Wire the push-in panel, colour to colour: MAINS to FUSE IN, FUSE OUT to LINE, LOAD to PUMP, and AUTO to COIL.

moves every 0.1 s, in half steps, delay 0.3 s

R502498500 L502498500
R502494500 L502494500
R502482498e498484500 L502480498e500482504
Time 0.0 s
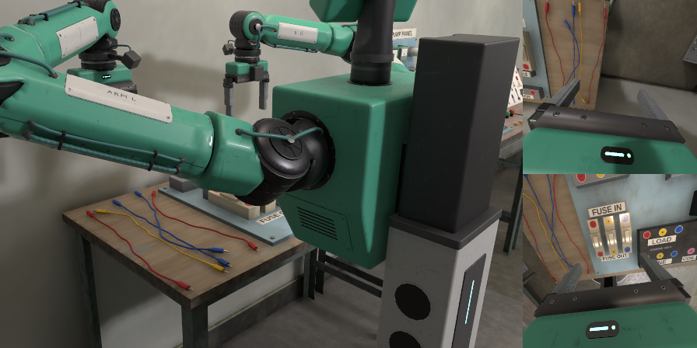C520 R497575569500600500570500571110e576534614 L428568485500600500431500428110e421528394

R502464498e498468500 L504464498e500466502
R504450498e498458500 L504452498e500456504
R504450500e498458500 L504450498e500456504
R502454500e498460500 L502452500e498456504
R502454500e498458500 L502454500e498456504
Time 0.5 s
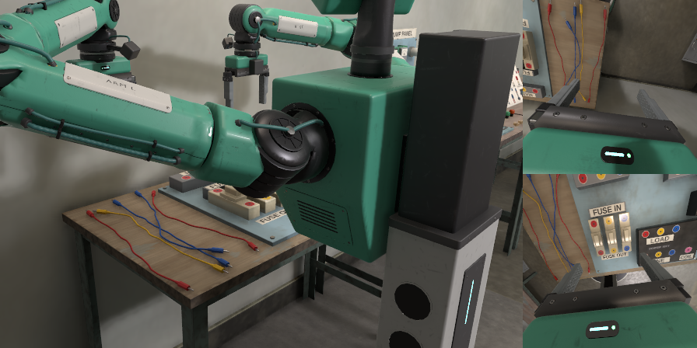C520 R497570569501600500570500571110e576530614 L428562485500600500431500428110e421524394

R502454500e498458500 L502454500e498456504
R502456500e498458500 L504454500e500456504
R504462498e498462500 L504460500e500460504
R504472498e500468502 L502472498e498466502
Re500484502 Le496480502
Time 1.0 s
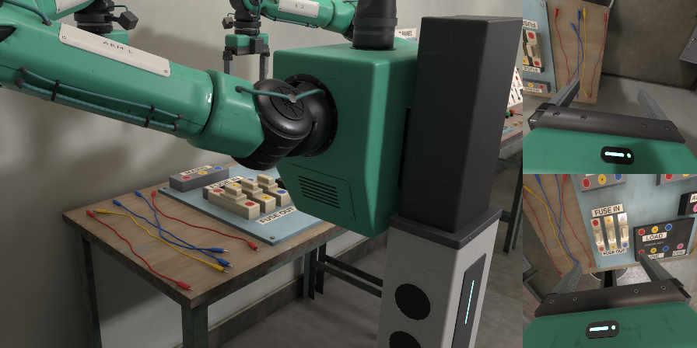C520 R497557569501600500570500571110e576518614 L428550485500600500431500428110e421512394

hold
hold
hold
hold
R500514484500498500460 L504512519498510500460
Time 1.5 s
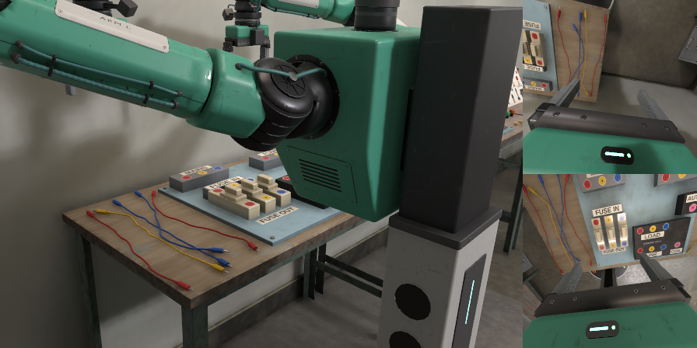C520 R497553569501600500570500571110e576512614 L428546485500600500431500428110e421505394

R495534467498496500460 L502532538496520498460
R493554453496490498460 L499544552492528495460
R492564445495486493471 L498544554493532493471
R492566439495482493500 L501540548493536493500
R495566437495482493500e449528491 L502536540492538495500e487496563
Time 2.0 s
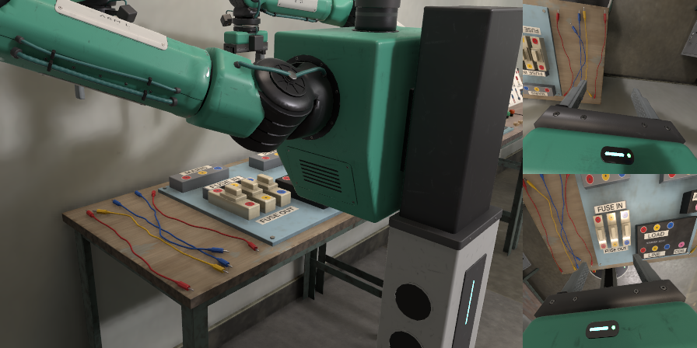C520 R496558564501600499568500573074e574513614 L428550490502600498424500435074e420505398

R495566437494482495500 L502532536490538497500e489494563
R494568439494482495500 L502530536490536497500e491498563
R492570439495482493500 L502532538490536497500
R492568441497482494500 L500532538490536497500
R492566441497482494500 L498530536490536499500
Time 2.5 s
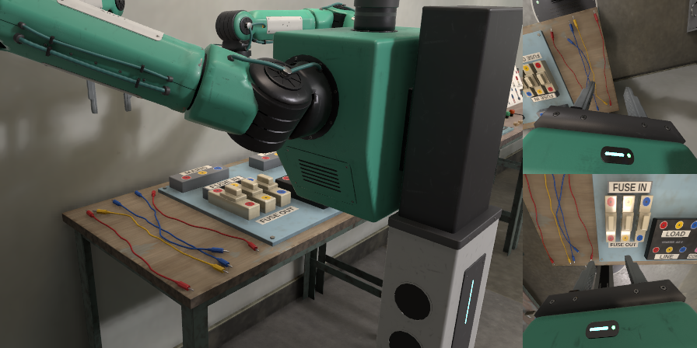C520 R494576548507600495556500583056e561521612 L427561502504599488407500464056e416504415

R494568441497482494500 L498530534492536499500
R494568439495482493500 L500528534492536501500
R492568441497482494500 L500528536492536501500e501504564
R492568441497480492500 L498528536490538501500
R492568441497480494500 L498528536490538503500
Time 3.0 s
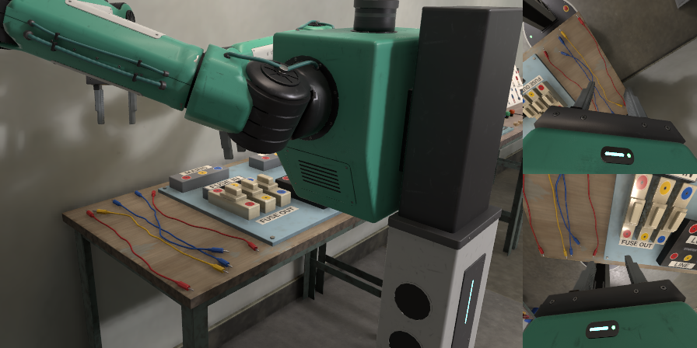C520 R491595532515599494541499591056e545532606 L426570512501597478400500497056e414506431

R492566441497482494500 L498530534492536503500
R494566443499482494500 L498528534492536503500
R494566441499482494500e449544446 L496526534491536505500
R494564443499484494500e453538447 L498526536491536505500
R493554451498488496500 L498526536493538505500
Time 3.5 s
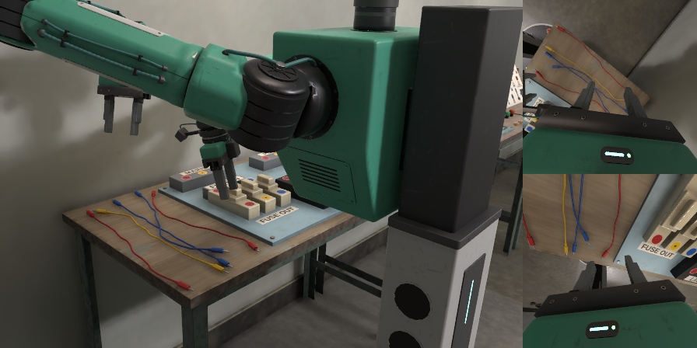C520 R488614516524597494524500597056e529544595 L425578522490595470405500531056e414508447

R494542461498494498500 L498526536493538505500e513506548
R498522478 L496526536493536505500
L498526536493536507500
L498526536495538508500
L496524536495538508500
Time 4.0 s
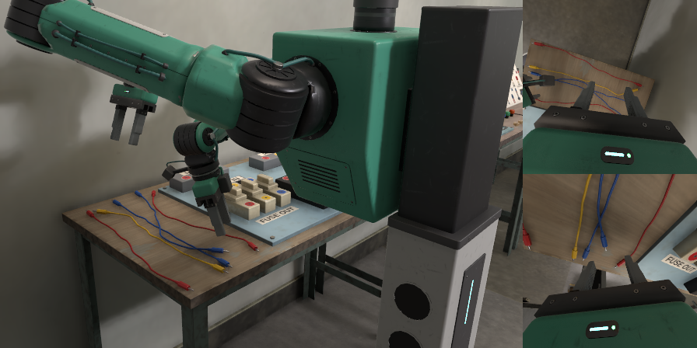C520 R486629503529596496513500599056e518554582 L424585531476592469421500562056e417510460

L496524534495536508500
L498524534495536508500
L498524534497538508500e513506532
L498524534497538510500
L498524534497536510500
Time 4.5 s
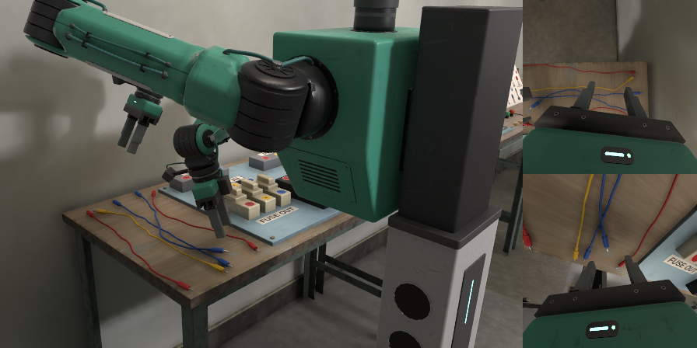C520 R486629503529596496513500599056e518555582 L422593541460588475447500585056e420513470

L498526534499536508500
R502500500 L496526536499538508500
L496524534499538510500
L496522534499536510500
L499524532501536508500
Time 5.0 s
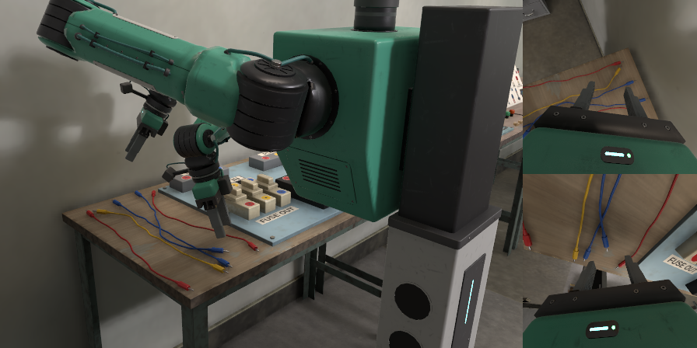C520 R486629503529596496513500599056e518555582 L421600550447584488479500598056e422515476

L499526532501538508500e503510508
L497524532501538508500e503508508
L496520536503538508500
L498518536503538508500
L498518536503538508500
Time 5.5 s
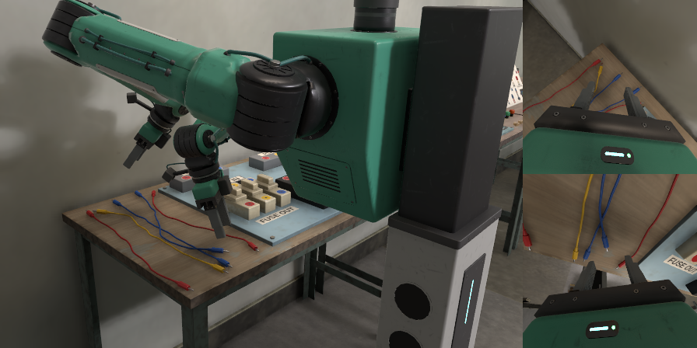C520 R486629503529596496513500599056e518555582 L419607560440579508514500599056e423518479

L500516538505536509500
L502518536505536507500e487538491
L502518536505538507500e484540484
L502516536505538507500e487532487
L504516537505538507500e494522495
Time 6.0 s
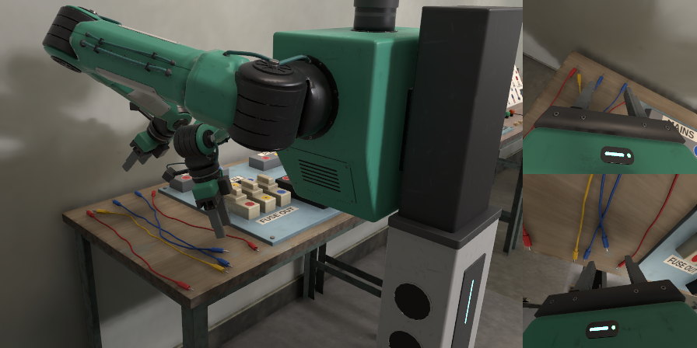C520 R486629503529596496513500599056e518555582 L418613570440574531546500589056e423521480

L506524541505538507500
L506532543506534505500
L503540532506524503500
L500542520504514502500e499550506
L501526510e498538500
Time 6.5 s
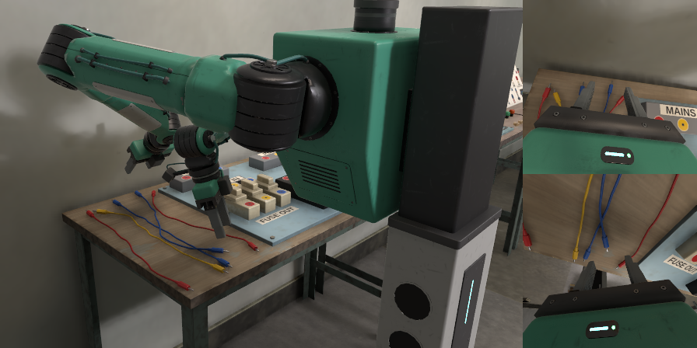C520 R486629503529596496513500599056e518555582 L418619580451569553574501567056e420529478

hold
hold
hold
hold
hold
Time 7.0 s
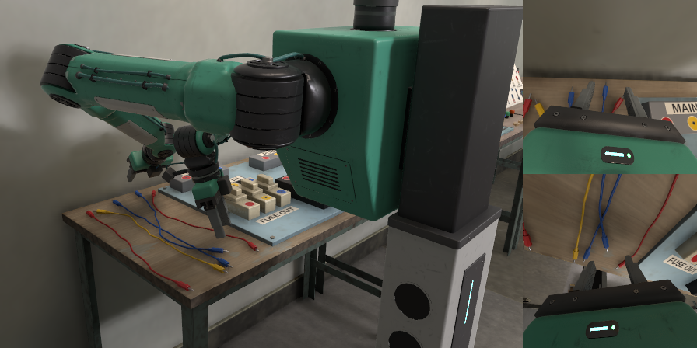C520 R486629503529596496513500599056e518555582 L418626584456568559580500560056e420537478

hold
R504496500 L502496500
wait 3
L498516500500498500471
L494534503
L492542503500498500500
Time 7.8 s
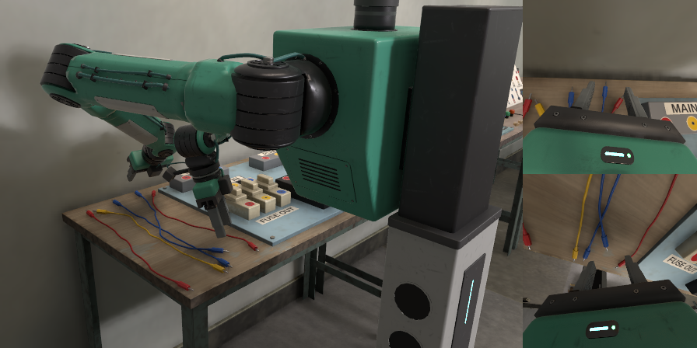C520 R487629503529596496513500599056e518555582 L418626585455568559580500560056e420537478

L492540503500498500500
L496536502500498500500
L500530502
L502528500
L502524500
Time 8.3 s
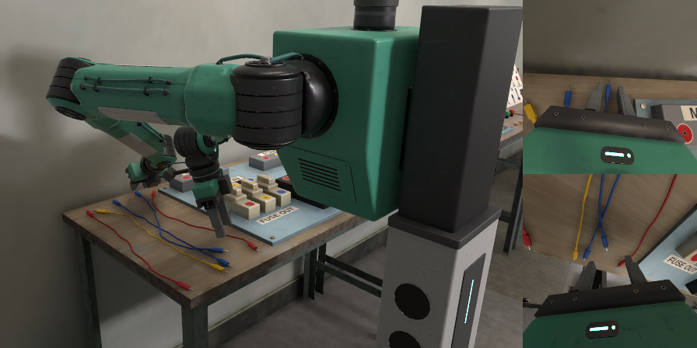C520 R486629503529596496513500599056e518555582 L416635585454568558579500562027e421543480

L502514498
L502510498500500500473
hold
hold
hold
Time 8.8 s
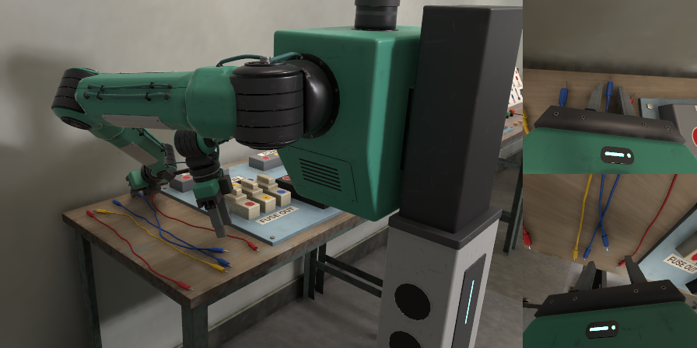C520 R487628503528596496513500599056e518555582 L416640586454567558578500562027e422549481

hold
hold
R500502496499498492500 L504492500496498496500
R499506490498498484500 L504476498495496493500
R497506486497500476500 L502464496489492491500e501474508
R496502483497500472500 L505466492485486488500e502480504
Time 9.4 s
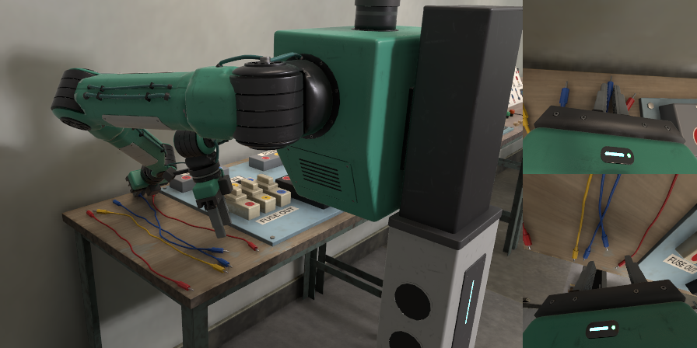C520 R487629503529596496513500599056e518555582 L416640585453567558578500562011e422549481

R491498489495500469500 L507470491484484484500e505480511
R488496495495500469500 L507472491482482484500e508478515
R490492503495500469500 L507472491482482484500
R489488507497500470500 L511474493484482482500
R489488509497500470500 L515478493486482482500
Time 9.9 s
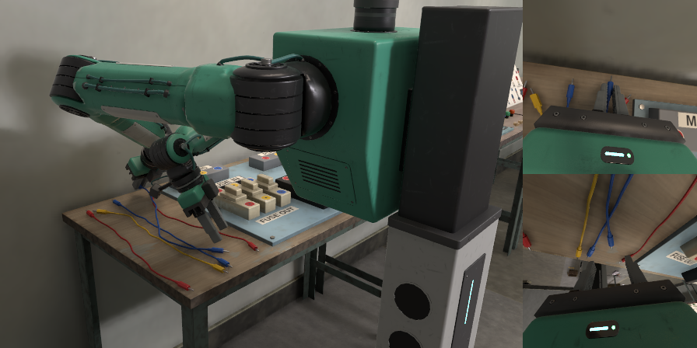C520 R484630500552585493513500599056e514560574 L416633584456578544571500571011e422542482

R489486509497500472500 L515482493486482484500
R489490507497500476500 L513486495489488489500
R490494503498500482500 L508488497495494493500
L504492498
R500498500 L502496498500498500500
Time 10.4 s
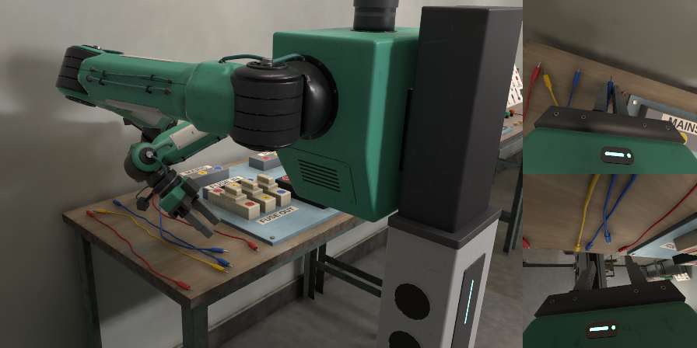C520 R481627502573567490513500599056e510564565 L419628582464590526558500581011e424538485

hold
L502498500500500500500
hold
R502498500 L502498498
hold
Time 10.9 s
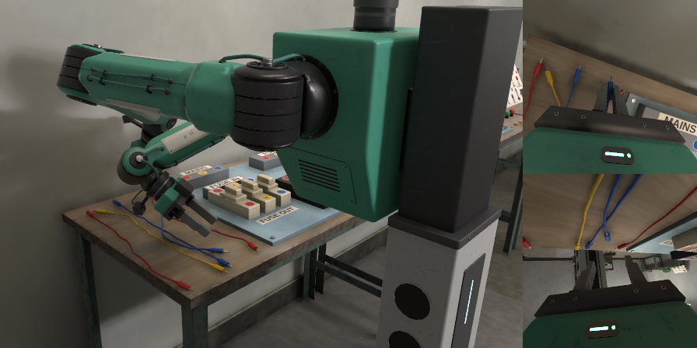C520 R479627503577563490513500599056e508566561 L420627582465591524557500582011e424538486

R504502500500500500467
R508516501
R514532503500502500500
R516540504
R516540504500502500500
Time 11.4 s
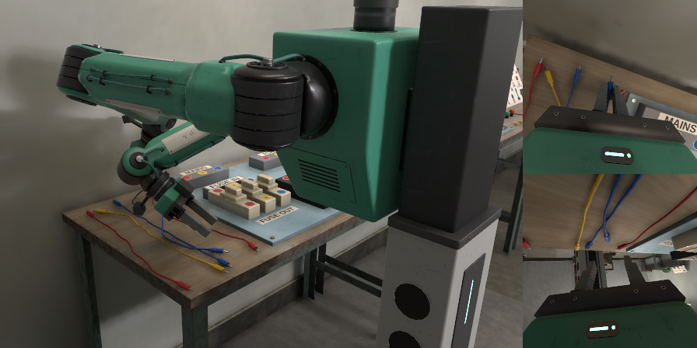C520 R479627503577563490513500599042e508566562 L420627582465591524557500582011e424538485

R512534501
R508530501500502500500
R504526500
R502524498
R502516498
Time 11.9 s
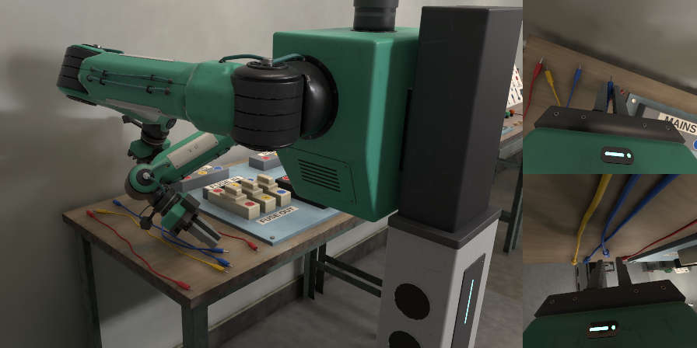C520 R482637503577562489514500599023e510572562 L419627582465591524557500582011e424538485

R502506500500500502500
R502506500500500502477
hold
hold
hold
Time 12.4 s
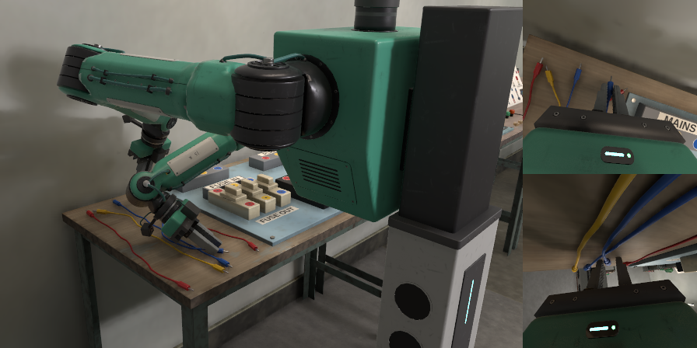C520 R483641504578562489515500599022e510574560 L420626582465591524557500582011e424538485

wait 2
R504480498500500504500 L519488508496494496500
R508452501499500506500 L539476514493488491500
R522434520502500516500 L549464513492482485500
R538434540503500526500e533438590 L548458505488476479500
R539436550505500533500e544430597 L546454501488474477500
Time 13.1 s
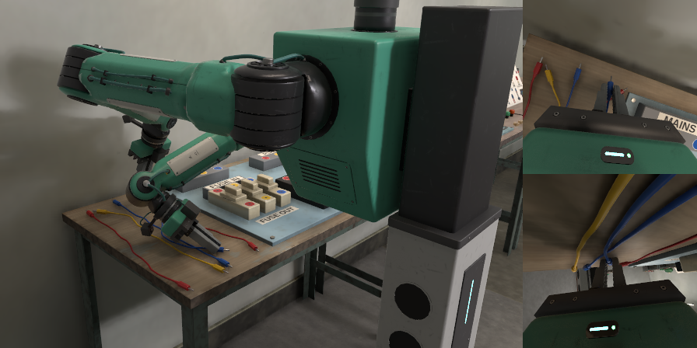C520 R483640504577562489515500599011e511573561 L421626582466591523555500583011e425538486

R530442555504500535500e549430590 L542454498488474477500
R524446559506500537500e554434582 L542456500491474475500
R520446562506498537500e562442577 L544456503491474473500e516494518
R517446564506498537500e567446571 L546458505493472473500
R513448566506500539500e573446568 L549462509493472475500
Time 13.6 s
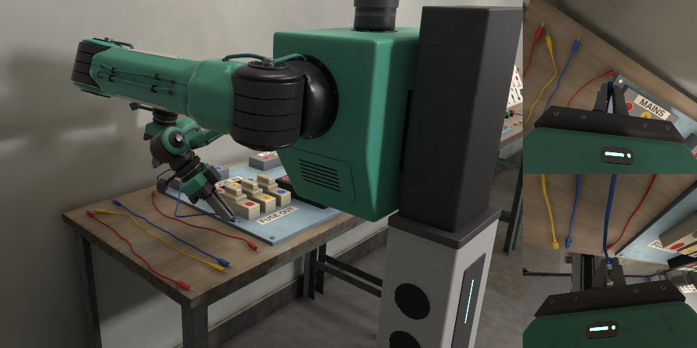C520 R490624514560580491515500599011e519557583 L432616584480598508537500593011e429535492

R513450570506500537500 L551468515495474473500
R511450571504498537500 L552472520497474474500
R508452573504498537500 L550478523499474474500
R508454575506500539500 L551482527499474472500
R508460579506500537500 L549486531501474472500
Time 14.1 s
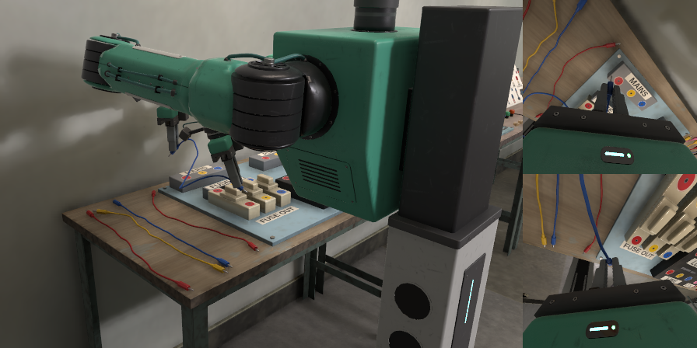C520 R494610531528596496514500599011e538542602 L445605587504600499512500599011e432534496

R507464583506498537500 L549492535503474472500e520524520
R505470585506498539500 L546498537505474472500
R505478587504500539500 L542504537505474474500
R507490589504500537500 L540508538507474475500
R507502589506500537500e624522511 L538512540509474473500
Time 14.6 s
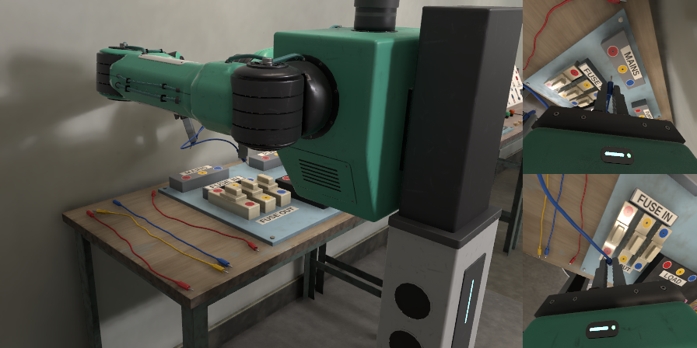C520 R495598552494600501512500599011e566535615 L458601595529596503488500599011e437539501

R505518585506500539500e618528502 L532516540511474473500
R506534579506500539500 L528520539511474475500
R507552571504500537500 L526524539511474475500e515542506
R508564561504500535500 L522530537512474477500
R506562539503500524500 L513534526510482485500
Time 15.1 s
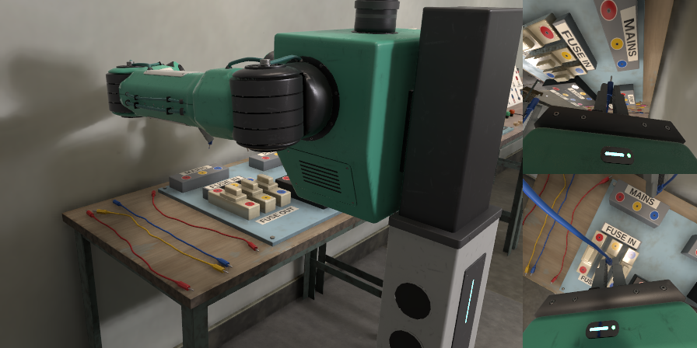C520 R497598577459591505512500599011e599539620 L468605607549585519464500593011e440550503

R504554517 L507532513505492492500
R500530504502500502500 L502518504502498496500
hold
R500498496500500500500
hold
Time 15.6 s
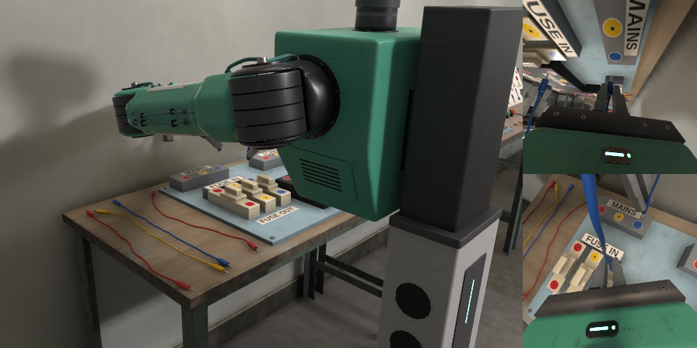C520 R499613590438578507511500599011e618550617 L473613615558574535448500586011e443560503

hold
hold
R498498498 L498498496
R496498496 L499498494
hold
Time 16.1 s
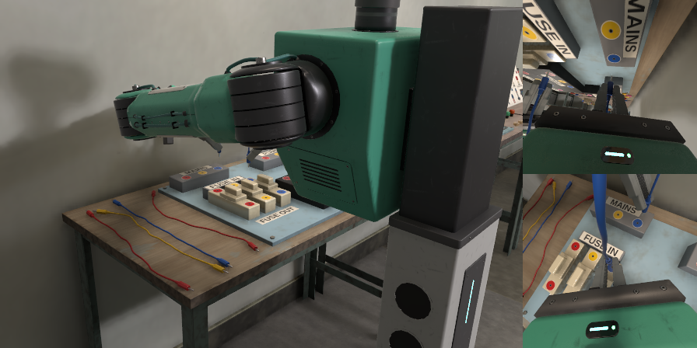C520 R499614590438578507511500599011e618551616 L473614615558574535448500586011e443561504

hold
hold
R504512496 L496508496
R508526497 L495520493
R506532497 L494528495
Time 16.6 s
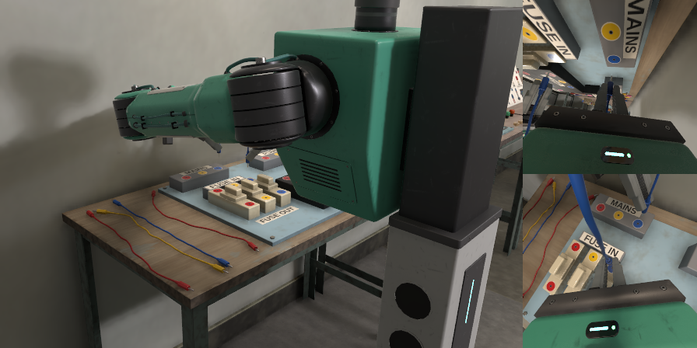C520 R498614590438578507511500599011e618551617 L473614615558574535448500586011e443561503

R502528496 L498526498502498500500
R500522498 L500522496
R500518498 L500516496
R500512498 L500508498
R500508498 L502506498
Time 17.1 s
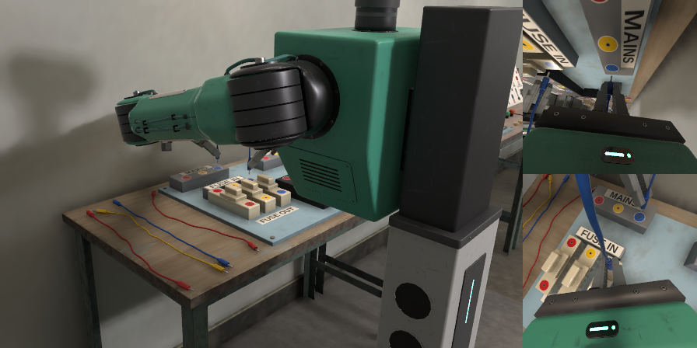C520 R499620590438578507511500599011e618554616 L472620615558574535448500585011e444564503

R500510496 L500510496
R500514496 L500514496
R502518498 L500516496
R500518498 L500518498e513506511
R500514498500500500500 L500514498
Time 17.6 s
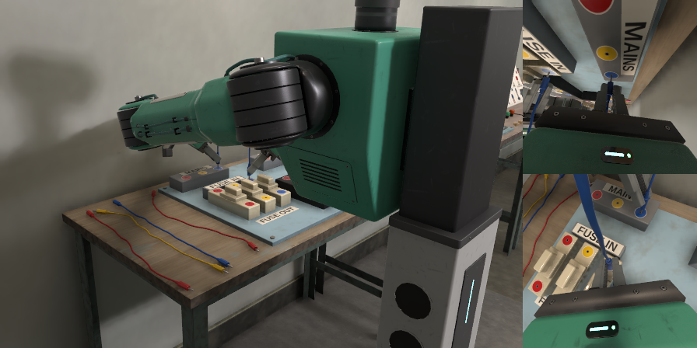C520 R499624590438578507511500599011e617556616 L472623615558573536448500585011e445566503

L500510498
hold
hold
R500518498 L500520496
R500528498 L500528496
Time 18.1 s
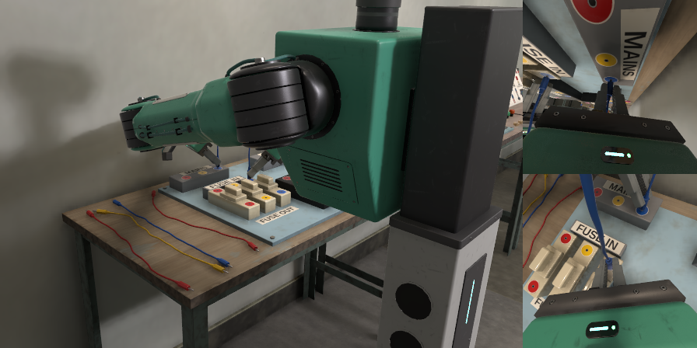C520 R499626590437577507511500599011e618557616 L472625615558573536448500585011e446567504

R500536498 L500536496
R500538498 L500538496
R500540498 L500540496
R500532498 L500536496
R500516498 L500518496
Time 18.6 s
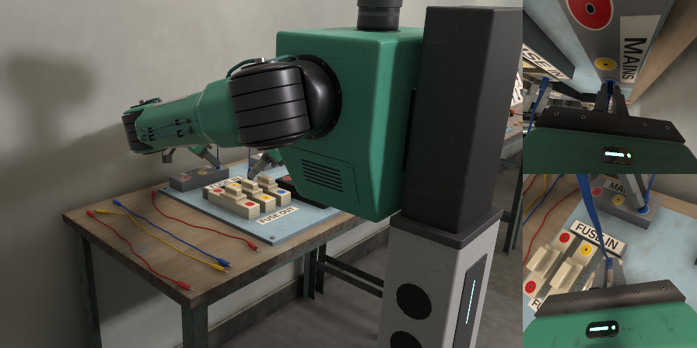C520 R499628590435576508511499599011e618558615 L472627615559572537447499585011e447569504

R502502498 L500502496
R500498498 L500498496
hold
hold
hold
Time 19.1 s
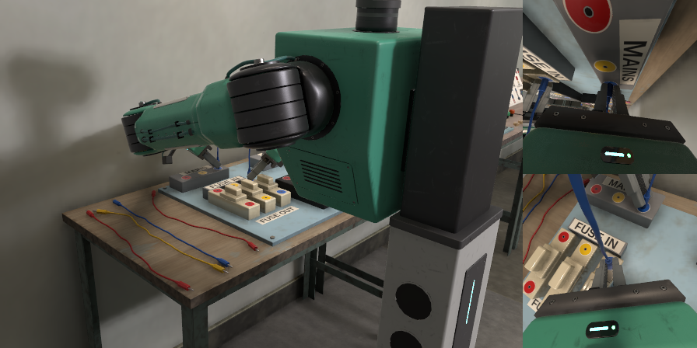C520 R499629590437577507511500599011e618559615 L472628615559572536448500585011e447569504

hold
hold
R500496498500500500517 L500498496500500502516
hold
R503500492
hold
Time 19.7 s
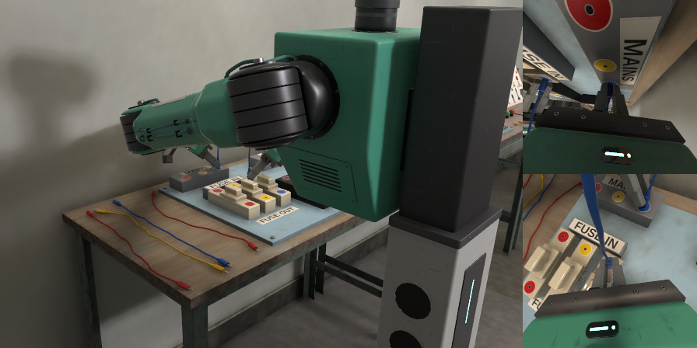C520 R499629590437578507511500599011e617558616 L472628615558573536447500585011e446569503

R507496491 L497492494
R521478490 L483476486
R534456485500500498500 L470458475498502502500e475474487
R529432475501502492500 L460450460495506508500e464458478
R512424463499504486500 L455456449490508515500
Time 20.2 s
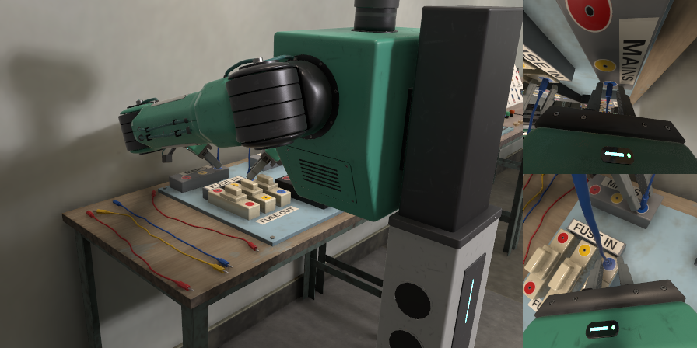C520 R499628591437578507511500599027e617558616 L471627614557574536447500585027e445568503

R492438443496508477500e434470519 L453472447488512523500
R482458426495512469500e393474525 L457486447485514527500
R481478416494512465500 L459494447485516529500
R485490412494512465500 L459496447487514531500
R489502410493512467500 L461496450487514531500
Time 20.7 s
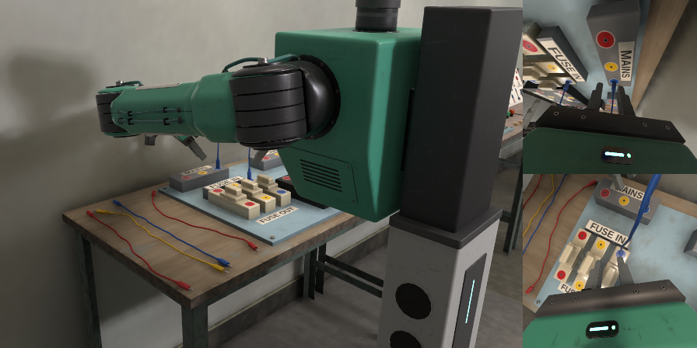C520 R503612581448585508516500599028e616550617 L460617603549583526454499589027e435558497

R493508409491512467500 L459498447487516531500e491462493
R496514407489512467500 L459500449489516531500e491462493
R497518409489512467500 L457500451491516531500e491462493
R501522410489512467500 L457504451491516531500e491470491
R503522410489512469500 L457502453491514531500
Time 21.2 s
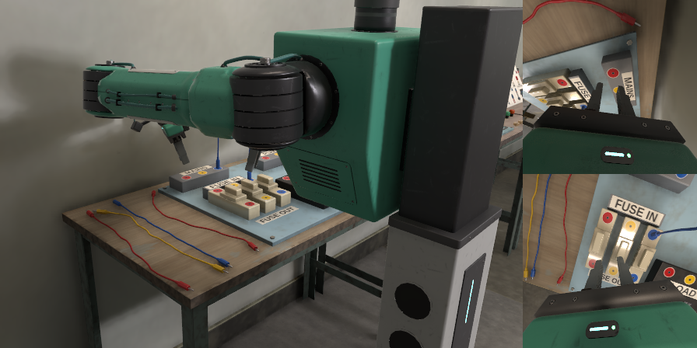C520 R500611558478597506528500596028e582548619 L449617590526596510466500594027e431547494

R503524410487512468500 L457504453492514533500
R505524412487512468500 L456502455492516533500
R505522412485512468500 L456504457493516531500
R505522412485512470500 L456504459495516532500e495470489
R503520412485512470500 L456504459497514532500
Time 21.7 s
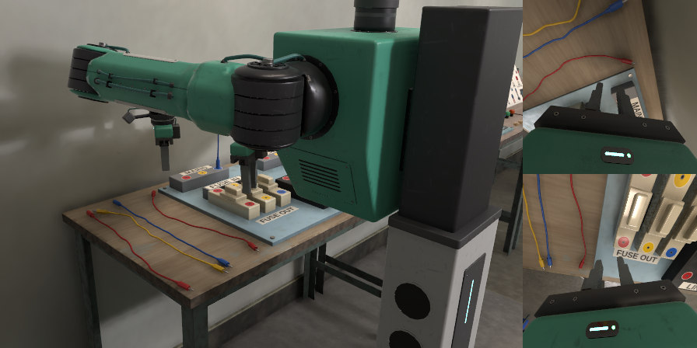C520 R500618534508600497538500592028e554554610 L437618578497600500480499598027e427538489

R503518412483512470528 L456502459496514534529
R501516412483512470500 L456504461498516534500
R501514412483512470500 L453502465499516532500
R499510411481512472500 L453502465499516532500
R499508413481512472500 L455502467501516532500
